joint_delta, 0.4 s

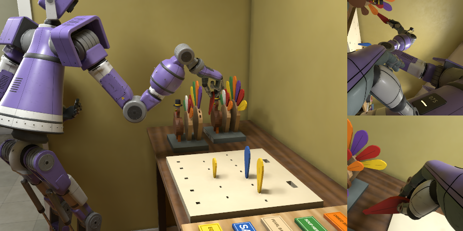R joints 40 23 52 113 14 -100 2, 392 -554 274, 24 6 -97, 68 -72 12, 1, tips 15 38 124, 23 54 125, 6 54 125, -10 42 56. L joints -13 22 -18 106 134 -88 5, 104 34 236, -57 -44 70, -57 82 5, 96, tips 15 12 123, 21 -106 124, 4 -106 125, -13 -107 122. Torso joints 480. Base. Camera -870 -1258 583, 78 56 -27, 58 -82 -3

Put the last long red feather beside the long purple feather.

R500438492560505486538499t502512496i499494498m499494497r500500501 B500500500
